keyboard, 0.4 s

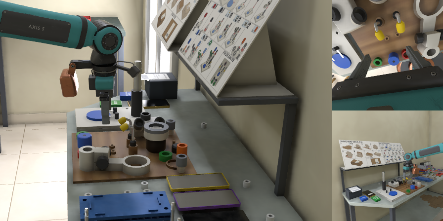R -151 516 1334, 3 100 6, 6 6 -100, 87. Camera 637, 1 35 94, 100 -4 0

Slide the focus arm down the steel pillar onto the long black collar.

> d17 f13 s83 k2 e1 j9 z3
